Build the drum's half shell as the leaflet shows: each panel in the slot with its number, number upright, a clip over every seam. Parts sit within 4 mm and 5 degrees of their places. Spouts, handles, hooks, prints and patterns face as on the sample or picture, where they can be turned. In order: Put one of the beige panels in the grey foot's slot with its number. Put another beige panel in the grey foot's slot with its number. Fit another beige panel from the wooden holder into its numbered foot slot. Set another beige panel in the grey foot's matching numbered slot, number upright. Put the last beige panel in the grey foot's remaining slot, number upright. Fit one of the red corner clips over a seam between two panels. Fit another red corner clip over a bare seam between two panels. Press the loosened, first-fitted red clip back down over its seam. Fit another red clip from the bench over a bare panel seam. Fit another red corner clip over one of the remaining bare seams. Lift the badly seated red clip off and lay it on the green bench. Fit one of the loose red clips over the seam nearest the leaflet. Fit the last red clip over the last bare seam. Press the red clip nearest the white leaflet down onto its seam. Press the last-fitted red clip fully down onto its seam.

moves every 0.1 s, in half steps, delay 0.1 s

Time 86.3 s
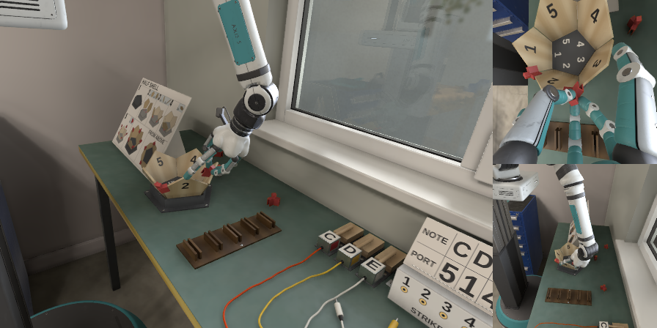C524 R482589442456585527581551471006t500488645i589471645m507509646r494508646l411471645e462444423

hold
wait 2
R498498499
hold
hold
R496498500
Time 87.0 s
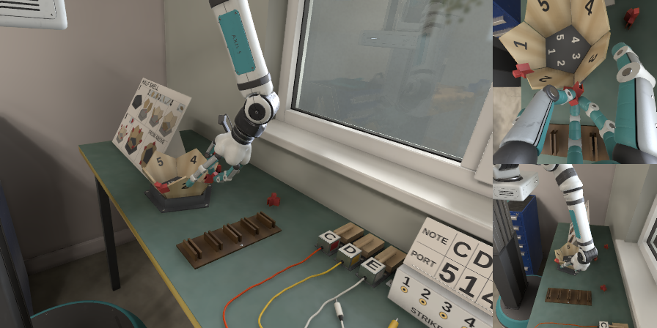C524 R483593442457586528581550470006t500488645i589471645m507509646r494508646l411471645e462449422

hold
R497498501
hold
hold
R496504499503506499500
R494508498505510498500
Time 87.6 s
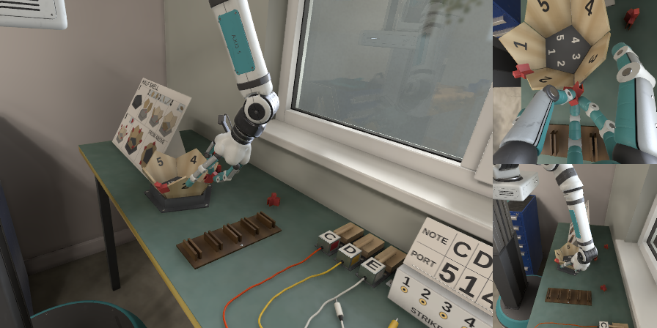C524 R483593442458586529581550470006t500488645i589471645m507509646r494508646l411471645e462449422

R492510499505506498500
R493508502
R494506504
R496504505
R493502506496498500500
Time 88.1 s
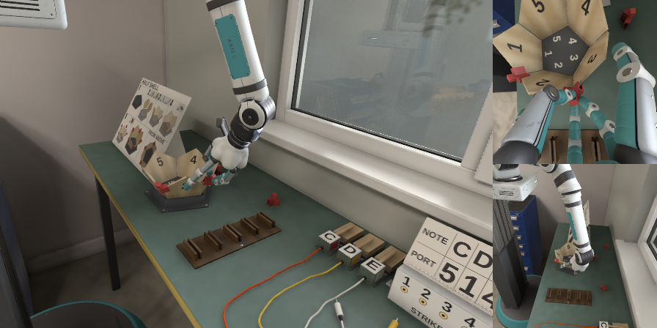C524 R482595442460585533580550468005t500489645i589471645m507509646r494508645l411471645e462450420

R492500510492496499500
R494500510491494501500t500524483m484479482r513481484
R495500507490494503500
R494500504494496504500
hold
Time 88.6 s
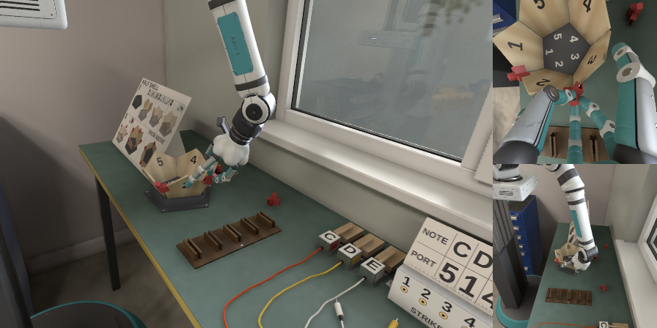C524 R482595444458587525581548468005t500489645i589471645m507510646r495508645l411471645e462449424

hold
R493504502
R492508503499500502500
R491512507
R486516508497498501500m484479481
R485514507t500525481m485479482r513481483
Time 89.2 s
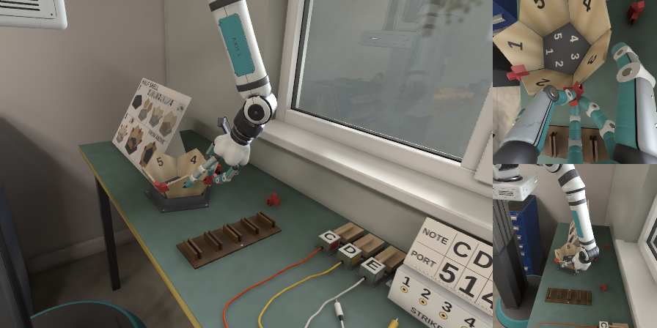C524 R483595444457587524581549467005t500489645i589471645m507510646r495507645l411471645e462450425

hold
hold
R485512505501500503500
hold
hold
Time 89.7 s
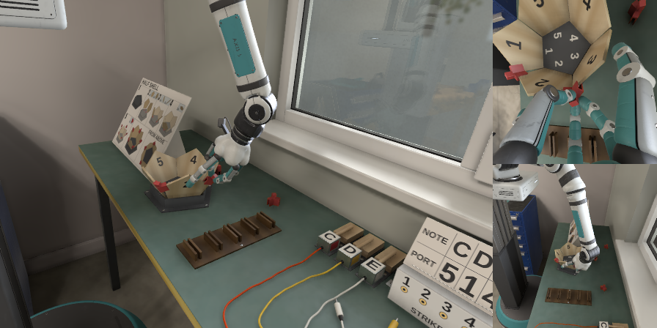C524 R483596444457587523581549468005t500489645i589471645m508509646r495507645l411471645e462451426

R480520507498502499500
R477528509499506497500
R474534512
R473538513
R473538515
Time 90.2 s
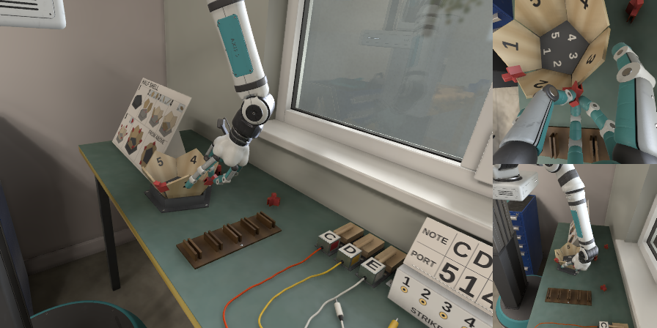C524 R483596444459588524581547466005t500489644i589471645m508509646r496508644l411471645e462450425

R473536513
R476528508
R480522503503502499500t500524483r512480485
R478518500505504493500
R474518501502504488500
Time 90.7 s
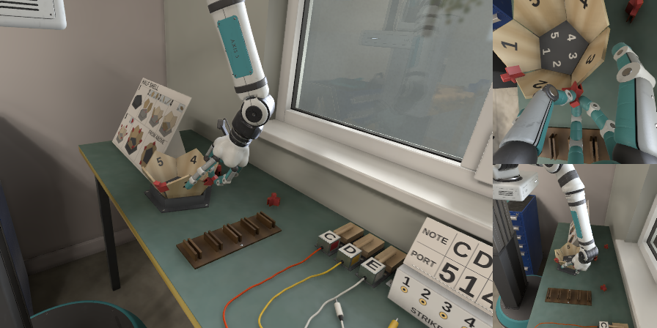C524 R483597444460588525581547465006t500490644i589471645m509509646r497510645l411471645e462450425

R471528504497504490500
R467538509496502494500
R467540509
R469538509496498499500
R474530505497498501500
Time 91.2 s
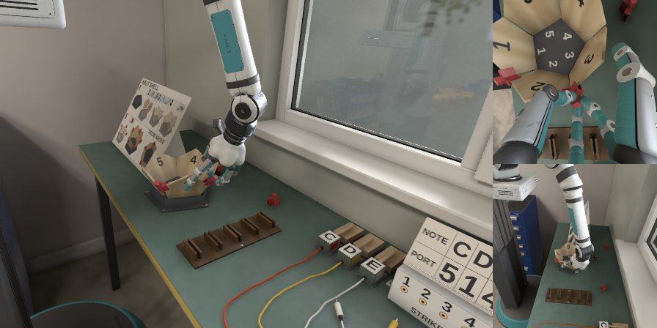C524 R482597444467591527583541463007t500490643i589471645m509510647r497512645l411471645e462447424

R480522503500498506500
hold
R480520503
hold
hold
R480514501
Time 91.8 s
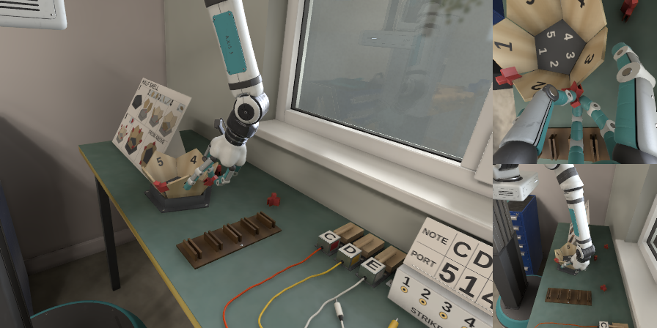C524 R482597444465590527583543464007t500490643i589471645m509510647r497511645l411471645e462447424

R483508500501500503500
R485502501504500501500
R485500499
R485500499
R489502500500500500500
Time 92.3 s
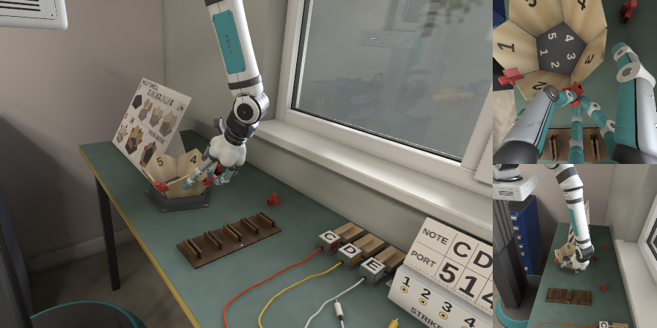C524 R482596444465589528582544464007t500491644i589471645m509510647r497511645l411471645e462447423

hold
hold
R494500500t500512493m491489492r506488493
R498498499501502503500t500501500m500499500r500499500
R501496498499508508500t500500499m500501500r500501500
R501496496495512513500t500500499m500500499r500500499
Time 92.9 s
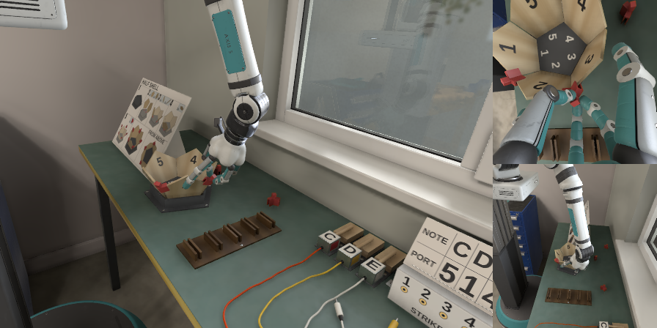C524 R482595444464589529581545463010t500489645i589471645m510511648r497512646l411471645e462447423

R501498496494516517500t500500499m500500499r500500499
R501498498494516517500t500500499m500500499r499500499
R501498498496510509500t500496500i502500499m502504500r496504500l498499499
R498500499499502504500t500490501i511496494m503506500r492506500l489496494
Rt500490502i516495491m502505500r491505501l484495491
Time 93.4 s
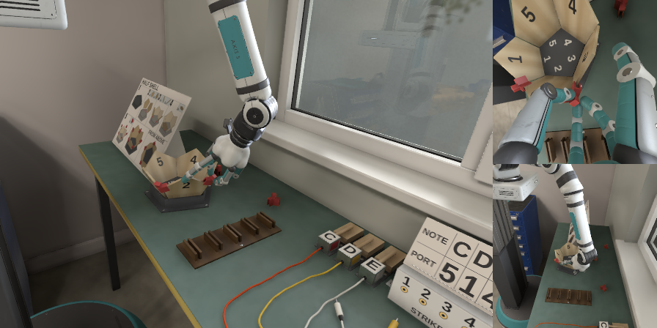C524 R482595443457585530570552452016t500485644i590471644m512513647r494515646l410471644e462451422

Rt500494502i513496492r494502501l485495490
R498498499t500500502i514496489m498498500r499498501l486496489
R497498497t500504501m496496500r502496501
R497500497t500505500m496496500r503496500l494498495
Rt500506500m496495500r503495500
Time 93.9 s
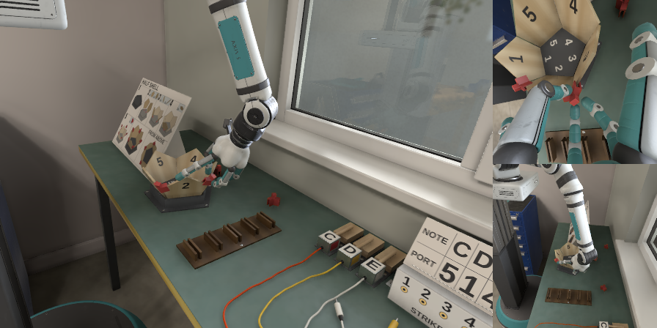C524 R482595443456585529570553452022t500480647i611464631m511514647r489516647l389464630e463451422

Rt500506500i501499499m496495500r503495500
Rt500505500m496495500r503495500
Rt500506499m496494499r504495499
R496498499501502498500t500507496i499500501m496494496r504494496l501500501
R495498502500506496500t500518489i495502505m490486489r510487490l503501503
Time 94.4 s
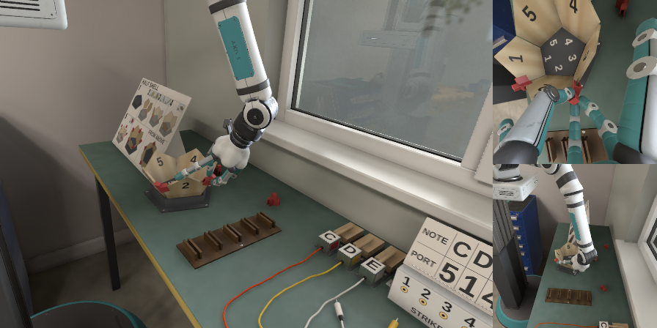C524 R482595443456585529570553452010t500486648i613463629m507510648r492511648l387463629e463451422

R492496505498508493500t500527480i494502505m485480481r514480483l506502505
R494496504498504493500t500528479i494502505m484479481r515479482l507502506
Rt500522484i494502505m488483485r511483486l506502505
R495502502499502497500t500519487i494502505m490485488r509485489l506502505
R493506502500504496500i494502505l506502505
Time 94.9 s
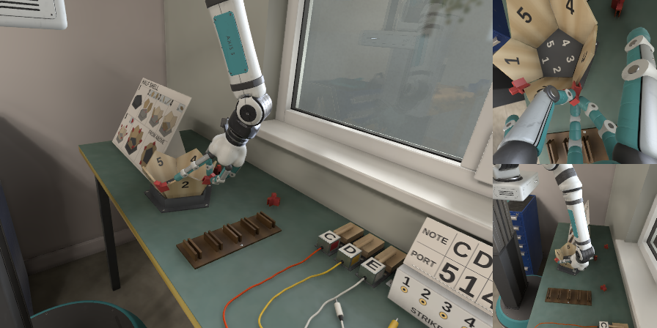C524 R481595444461587530571549449007t500488646i605466636m506509647r494510646l395466636e462448422

R490510503502502494500t500520487i494502504m489483487r510484488l506502504
R486514503501502496500t500522484i497501502m487481484r511482486l503501502
R486512503499502497500t500524482i498501501m486479482r512480484
Rt500525481i497501502m485478481r514479483
R487512506500500500500
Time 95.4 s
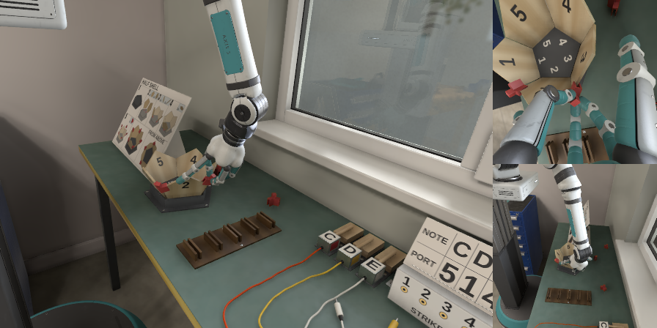C524 R481596443465588531571546447006t500489645i598468641m506509646r494510646l403468642e462447422

Ri497501502r513479483
R486510503
hold
hold
R483510504499500497500
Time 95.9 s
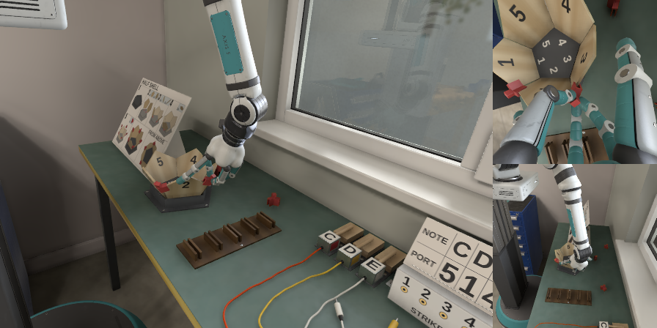C524 R481596444466588532571546448006t500490645i595469643m505510646r496511645l403468642e462447422

R480512507498500495500
R477514509
R478518507498500499500
R478518507
hold
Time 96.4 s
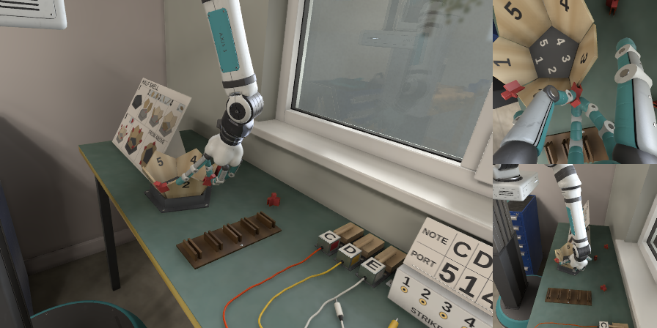C524 R481596444469590531573543447005t500490644i595469643m505510646r496511645l403468642e462445423

hold
R476520506502500505500
R476526508504500506500
R473528509
R473526509502498505500
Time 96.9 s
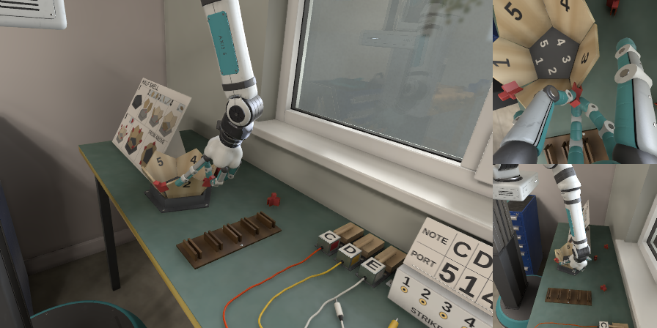C524 R480597444468589532572545447005t500490644i595469643m505510646r496511645l403468642e462447422

hold
hold
R477518509
hold
R477518509
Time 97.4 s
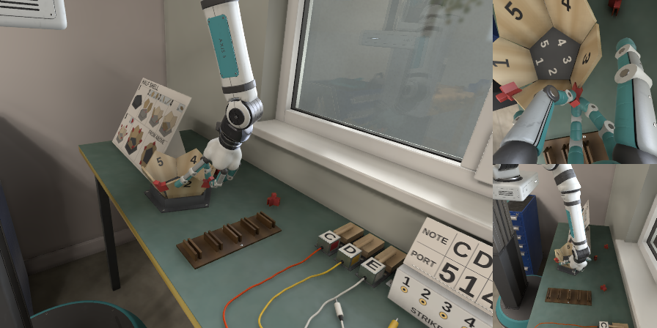C524 R480598445467589533572546448005t500490644i595469643m504510646r496510645l403468642e462448422

R476522508500500506500
R475526510502500507500
R473526509
R474522507502498505500
R481514504
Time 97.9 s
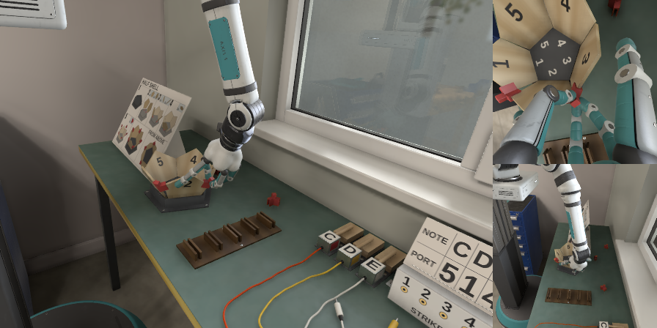C524 R480599445466588533571547448005t500490644i595469643m505510646r497510645l403468642e462449422

R489506500500500504500
R490504498500500504500
R489504500
hold
R489504500
hold
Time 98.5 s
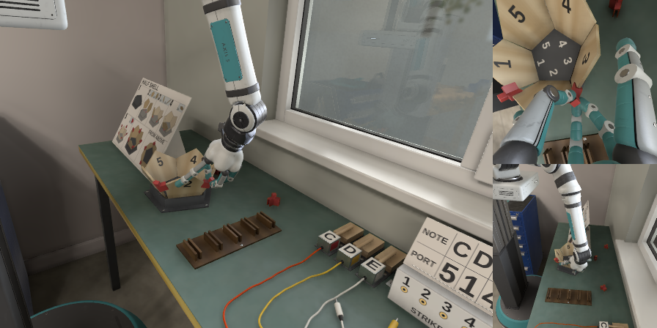C524 R480599445464587534570549448005t500489645i595469643m504510646r497510645l403468642e462450422

R491500496504502500500
R491496495507504498500
R491496495507504498500
R493498497505504498500
R494504500504502500500
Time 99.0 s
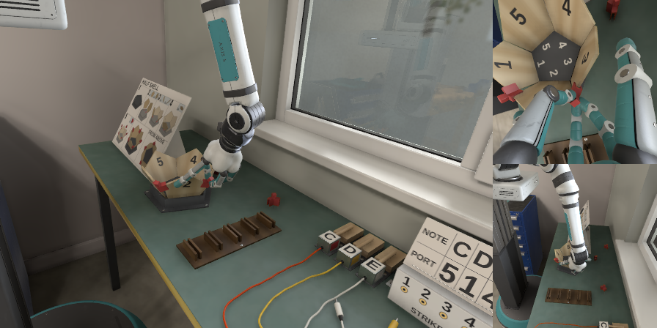C524 R480598444466586538570550449005t500489645i595469643m504510646r497510644l403468642e462450419

R493506502501498503500
R492506503
R490504503
hold
hold
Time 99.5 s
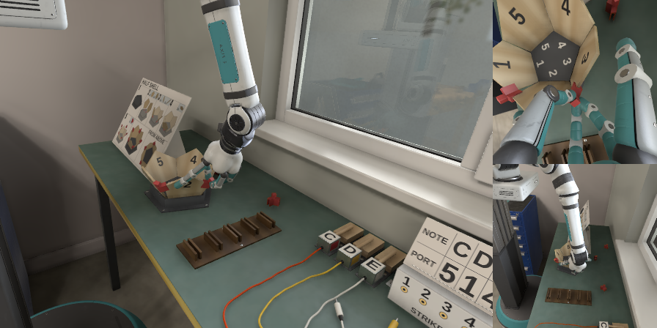C524 R480599444466586538570551449005t500490645i595469643m504510646r497510644l403468642e463450419

R492498499501502496500
R493494497501504492500
R493492495504506491500
R495494496505506491500t500523483m488479484r509482486
R496498499504504495500t500518489i499500500m492483489r507487491l498500499
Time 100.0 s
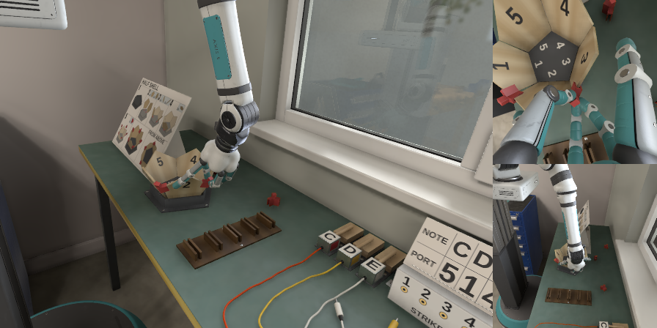C524 R479598443472587541571547447005t500489645i595469643m504510646r497509645l403468642e462448418

R496500499503502499500
R497504497504500501500t500518488i499500500l498499498
R498506493505500504500i497501501
Rt500521485m490481486r508485489
Rt500523482i497501502m488479484r509484487
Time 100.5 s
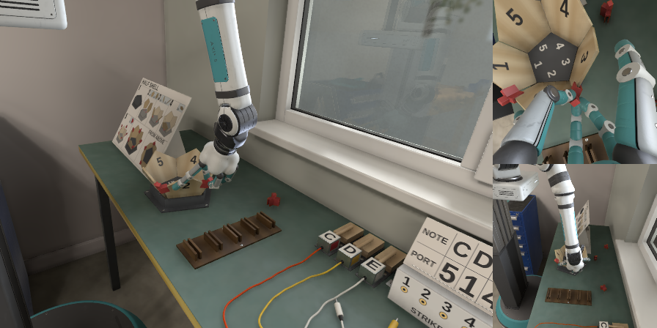C524 R479598443472585544570550448005t500489645i592470644m505510646r497509645l404469643e462448416

Rt500526480i497501501m487478482r511482485
hold
R497504497
R494508498
R489514500
R487518501499500502500
R486522503496498505500
R485526505493494506500
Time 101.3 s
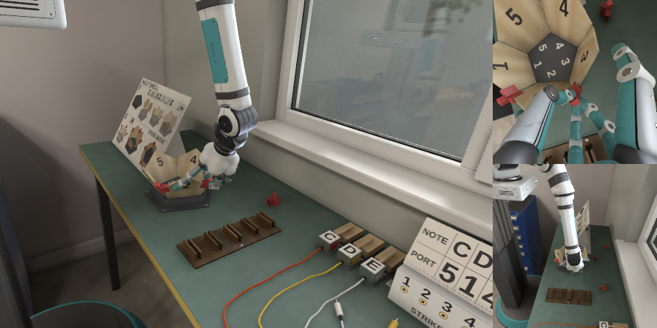C524 R479598443472585544569550448004t500489645i589471645m505509646r497508644l406469643e462449416

R485530507493494506500
R482530508496496505500
R483528506
R489518506497498501500
R496506505497498501500
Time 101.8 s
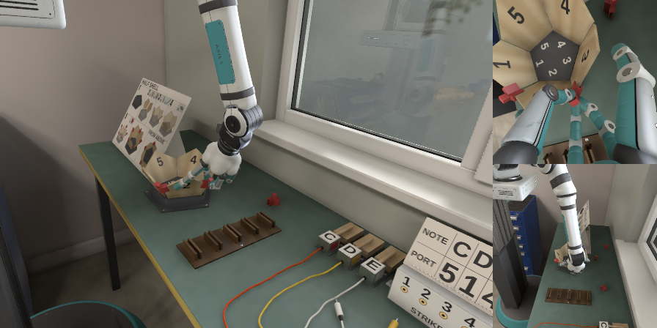C524 R480599443468585541569551448004t500488645i589471645m505508645r497508644l406469643e463451417

R496504505497498501500
hold
Rt500525482r511482485
hold
R493506502
R488510504
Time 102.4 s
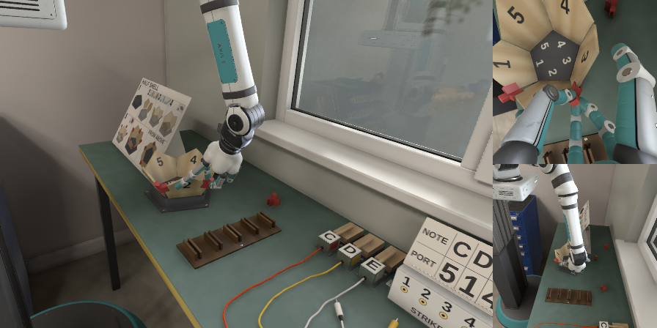C524 R480599443467586539569550448004t500489645i589471645m504509646r497508644l406469643e463450419

R483516506
R477522509
R473528509499498502500
R472528511499498504500
R472528511
R472528511499498504500
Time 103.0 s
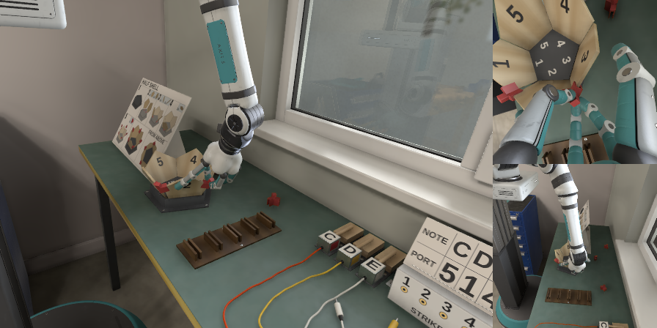C524 R480599443467586539570550448004t500489645i589471645m505509645r497508644l406469643e463450419

hold
hold
R470534512498498506500
R467538513495496507500
R465538514495494507500
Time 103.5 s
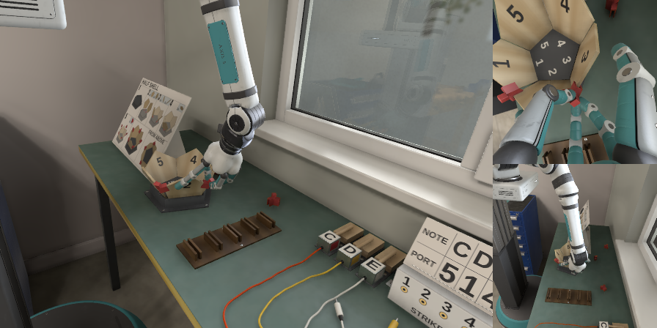C524 R480599443466586537569550448004t500489645i589471645m505509645r497508644l406469643e463451420

hold
R465536512498498506500
hold
hold
R473524509
